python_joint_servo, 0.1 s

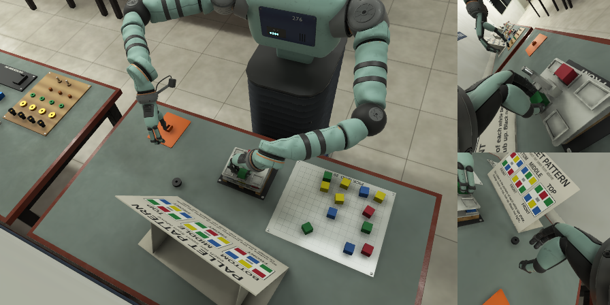R joints 66 76 -54 105 94 -60 46, 560 -249 149, -5 14 -99, 94 33 0, 38, tips 12 13 105, 18 64 105, 3 64 105. L joints 71 35 -53 75 116 -77 -24, 553 24 76, 0 -3 -100, -1 100 -3, 19, tips 13 -24 104, 17 -56 105, 4 -56 105. Torso joints 206. Base. Camera 1024 313 1008, -46 -32 -83, -43 89 -11
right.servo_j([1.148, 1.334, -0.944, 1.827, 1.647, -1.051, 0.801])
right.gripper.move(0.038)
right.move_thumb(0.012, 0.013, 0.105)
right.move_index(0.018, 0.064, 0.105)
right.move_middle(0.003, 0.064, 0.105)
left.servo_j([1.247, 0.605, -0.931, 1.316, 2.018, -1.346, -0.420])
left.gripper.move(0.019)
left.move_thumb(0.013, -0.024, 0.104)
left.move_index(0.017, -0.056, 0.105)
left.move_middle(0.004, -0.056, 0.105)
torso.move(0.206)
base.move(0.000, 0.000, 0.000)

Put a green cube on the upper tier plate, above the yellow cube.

right.servo_j([1.148, 1.333, -0.944, 1.826, 1.647, -1.051, 0.801])
right.gripper.move(0.039)
right.move_thumb(0.013, 0.013, 0.105)
right.move_index(0.018, 0.065, 0.105)
left.servo_j([1.247, 0.603, -0.931, 1.310, 2.019, -1.346, -0.424])
left.gripper.move(0.007)
left.move_thumb(0.012, -0.023, 0.104)
